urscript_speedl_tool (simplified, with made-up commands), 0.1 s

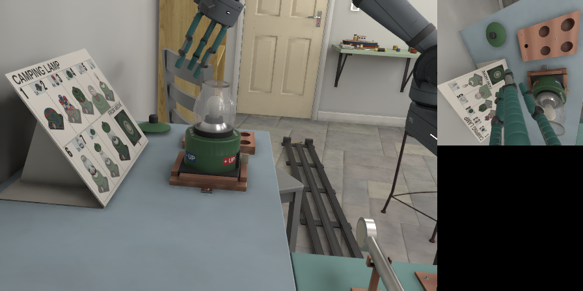R -63 181 1085, -41 91 5, 84 36 42, 44. Camera 406, 2 34 94, 100 -7 0

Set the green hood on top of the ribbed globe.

speedl(in_tool([0.116, 0.020, 0.153, 0.05, 0.12, 0.64]), a=5)
rq_move(166)
